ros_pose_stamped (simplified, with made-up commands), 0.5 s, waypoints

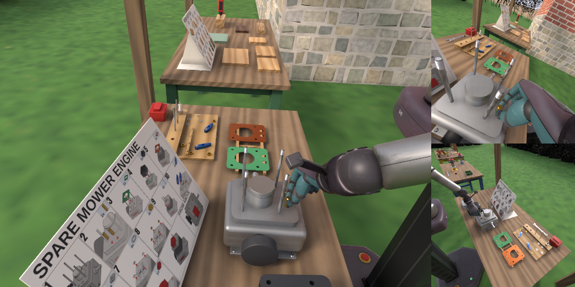R 388 80 126, 26 -1 -97, 0 -100 1, 0, tips 16 36 125, 16 58 126, 6 44 65, -10 42 57, -21 41 52. Base. Camera 545 567 628, 4 -81 -59, -100 -7 3
pose: {position: {x: 0.3876, y: 0.0802, z: 0.1262}, orientation: {x: 0.991, y: -0.001, z: 0.132, w: 0.005}}
gripper: {position: 0.0004}
thumb: {thumb_x: 0.0155, thumb_y: 0.0355, thumb_z: 0.1247}
index: {index_x: 0.0158, index_y: 0.0575, index_z: 0.1255}
middle: {middle_x: 0.0063, middle_y: 0.0443, middle_z: 0.0648}
ring: {ring_x: -0.0098, ring_y: 0.0424, ring_z: 0.0573}
little: {little_x: -0.0213, little_y: 0.0409, little_z: 0.0520}
base: {forward: 0.0000, left: 0.0000, turn_left: 0.000}

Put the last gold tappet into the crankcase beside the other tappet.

pose: {position: {x: 0.3869, y: 0.0816, z: 0.1158}, orientation: {x: 0.990, y: 0.000, z: 0.139, w: 0.011}}
gripper: {position: 0.0005}
thumb: {thumb_x: 0.0168, thumb_y: 0.0442, thumb_z: 0.1224}
index: {index_x: 0.0168, index_y: 0.0497, index_z: 0.1229}
middle: {middle_x: 0.0062, middle_y: 0.0442, middle_z: 0.0654}
ring: {ring_x: -0.0100, ring_y: 0.0417, ring_z: 0.0579}
little: {little_x: -0.0209, little_y: 0.0410, little_z: 0.0520}
base: {forward: -0.0001, left: 0.0000, turn_left: 0.000}
